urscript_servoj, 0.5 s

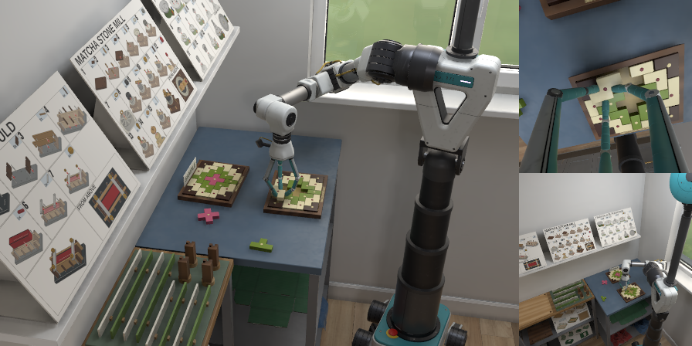R joints -54 35 51 123 -123 93 16, 144 -488 926, 1 1 -100, -87 49 0, 26, tips 0 -20 200, 17 10 200, -16 10 199. Torso joints 522. Base. Camera 1788 285 2198, -74 -39 -55, -46 89 0
servoj([-0.9341, 0.6033, 0.8910, 2.1442, -2.1426, 1.6280, 0.2806])
rq_move(216)
set_thumb([0.000, -0.020, 0.200])
set_index([0.017, 0.010, 0.200])
set_middle([-0.016, 0.010, 0.199])
set_torso([0.522])
set_base([0.000, 0.000, 0.0000])

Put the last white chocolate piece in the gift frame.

servoj([-0.9046, 0.5815, 0.8882, 2.1378, -2.1682, 1.6535, 0.2624])
rq_move(238)
set_thumb([0.000, -0.016, 0.199])
set_index([0.013, 0.006, 0.198])
set_middle([-0.013, 0.008, 0.198])
set_torso([0.523])
set_base([0.000, 0.000, 0.0001])
